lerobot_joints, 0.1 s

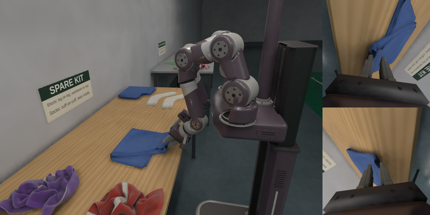R joints -27 26 69 107 8 -70 -69, 355 -71 846, 70 21 -68, -70 9 -70, 22. L joints -26 22 72 105 7 -66 -70, 361 72 849, 70 -21 -68, 71 9 70, 22. Torso joints 744. Base. Camera 153 928 1401, 24 -89 -38, -97 -24 -5
{"right_j1.pos": -27.1, "right_j2.pos": 26.1, "right_j3.pos": 69.2, "right_j4.pos": 107.1, "right_j5.pos": 8.1, "right_j6.pos": -69.5, "right_j7.pos": -68.8, "right_grip.pos": 24, "left_j1.pos": -25.8, "left_j2.pos": 22.3, "left_j3.pos": 72.0, "left_j4.pos": 104.9, "left_j5.pos": 7.2, "left_j6.pos": -66.1, "left_j7.pos": -69.8, "left_grip.pos": 24, "t1.pos": 744.4, "forward.pos": 0.0, "left.pos": 0.0, "turn_left.pos": 0.0}

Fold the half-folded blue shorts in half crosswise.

{"right_j1.pos": -26.9, "right_j2.pos": 26.0, "right_j3.pos": 69.1, "right_j4.pos": 107.3, "right_j5.pos": 7.7, "right_j6.pos": -69.3, "right_j7.pos": -69.0, "right_grip.pos": 24, "left_j1.pos": -26.6, "left_j2.pos": 20.4, "left_j3.pos": 71.7, "left_j4.pos": 107.6, "left_j5.pos": 7.7, "left_j6.pos": -65.3, "left_j7.pos": -69.3, "left_grip.pos": 15, "t1.pos": 744.4, "forward.pos": 0.1, "left.pos": 0.0, "turn_left.pos": 0.0}
